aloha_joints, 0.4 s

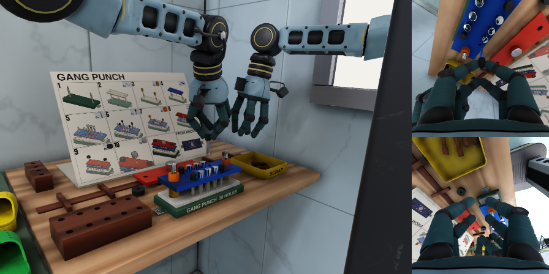R joints -8 39 -14 110 44 -83 -139, 370 -259 138, 6 19 -98, -95 31 0, 17, tips 19 -17 132, 19 16 131, -19 16 131, -19 -17 131. L joints 41 -3 -82 76 -149 69 118, 383 -161 147, 21 -27 -94, 78 62 0, 7, tips 18 14 130, 19 -9 131, -19 -5 130, -19 5 129. Torso joints 908. Base. Camera -121 232 295, 77 -58 -25, -59 -80 3
[0.710, -0.061, -1.433, 1.326, -2.605, 1.203, 2.056, 0.06, 0.018, 0.014, 0.130, 0.019, -0.009, 0.131, -0.019, -0.005, 0.130, -0.019, 0.005, 0.129, -0.133, 0.682, -0.245, 1.928, 0.760, -1.445, -2.431, 0.15, 0.019, -0.017, 0.132, 0.019, 0.016, 0.131, -0.019, 0.016, 0.131, -0.019, -0.017, 0.131, 0.908, 0.000, 0.000, 0.000]

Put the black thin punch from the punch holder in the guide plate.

[0.720, -0.099, -1.498, 1.218, -2.605, 1.110, 2.093, 0.00, 0.018, 0.000, 0.125, 0.019, 0.014, 0.117, -0.019, 0.014, 0.118, -0.019, -0.014, 0.118, -0.131, 0.680, -0.246, 1.926, 0.760, -1.444, -2.432, 0.15, 0.019, -0.017, 0.132, 0.019, 0.016, 0.130, -0.019, 0.016, 0.131, -0.019, -0.016, 0.131, 0.908, 0.000, 0.000, 0.000]
